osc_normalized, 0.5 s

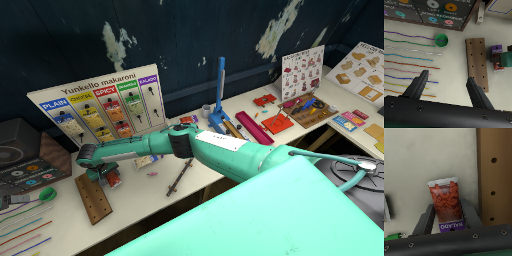R 560 192 16, 0 -1 -100, -28 96 -1, 50. L 472 419 233, 34 0 -94, 0 -100 0, 73. Base. Camera 136 -17 748, 57 -28 -77, -43 -90 1

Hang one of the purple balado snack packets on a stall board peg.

[0.016, -0.063, 0.279, 0.002, -0.093, -0.013, 0.15, 0.000, 0.000, 0.000, 0.000, 0.000, 0.000, -0.32, 0.000, 0.000, 0.000]
